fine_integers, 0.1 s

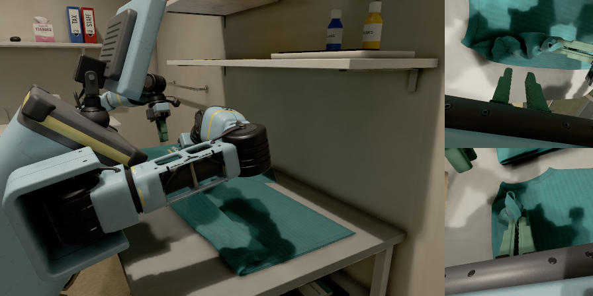R 474 168 911, -5 70 -71, 100 0 -7, 3. L 425 270 962, 1 -35 -94, 0 -94 35, 22. Base. Camera 55 -799 1236, 48 83 -27, 86 -50 0
47410,16799,91057,-17709,-17114,-6546,343,42540,26950,96204,27875,-27,122,2239,0,0,0

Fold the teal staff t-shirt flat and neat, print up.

48726,16768,92140,-18464,-16915,-5786,413,42498,27712,96893,27759,-31,123,2239,-1,2,0
